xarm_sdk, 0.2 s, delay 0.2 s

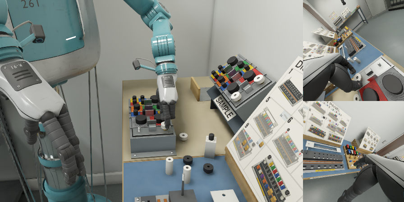R 508 -253 272, 0 0 -100, 100 0 0, 96, tips 15 -12 123, 21 106 124, 4 106 125. L 413 148 97, -1 0 -100, -78 63 1, 18, tips 16 -24 124, 15 -70 126, 7 -43 67. Base. Camera 814 -390 512, -57 68 -46, 77 64 -1
right.set_servo_cartesian([507.5, -253.3, 272.1, -180.0, 0.0, 90.0])
right.set_gripper_position(850)
right.move_thumb(15.0, -12.0, 123.1)
right.move_index(21.2, 105.6, 124.3)
right.move_middle(4.0, 106.3, 125.3)
left.set_servo_cartesian([412.8, 148.5, 96.7, 179.7, -0.3, -129.1])
left.set_gripper_position(157)
left.move_thumb(16.1, -23.9, 124.5)
left.move_index(15.1, -69.8, 125.8)
left.move_middle(6.8, -43.4, 66.6)
base.move(0.0, 0.0, 0.0)

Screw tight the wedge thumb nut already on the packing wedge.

right.set_servo_cartesian([507.5, -253.4, 272.3, -180.0, 0.0, 90.0])
left.set_servo_cartesian([413.9, 148.8, 96.7, 180.1, 0.3, -82.7])
left.set_gripper_position(158)
left.move_thumb(15.9, -23.9, 124.6)
left.move_index(15.1, -69.1, 125.8)
left.move_middle(6.7, -43.0, 72.6)
base.move(-0.1, -0.1, 0.0)
